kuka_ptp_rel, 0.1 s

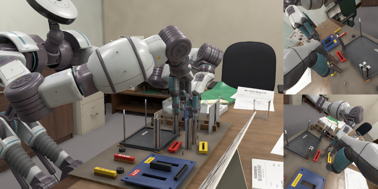R joints 114 38 -59 80 105 -87 -49, 826 -150 947, 0 0 -100, 1 100 0, 17, tips 21 32 153, 23 84 155, 9 54 93. L joints 107 26 -56 78 94 -84 -45, 829 11 878, 0 -1 -100, 3 100 -1, 6, tips 22 -39 153, 24 -76 155, 9 -54 93. Torso joints 280. Base. Camera 1177 -1154 1223, -43 88 -21, 90 44 -1

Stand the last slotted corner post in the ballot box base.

L: GRIP(0.0)
L: SET_thumb({thumb_x -0.1, thumb_y -3.2, thumb_z -1.2})
L: SET_index({index_x 0.2, index_y 3.1, index_z -1.3})
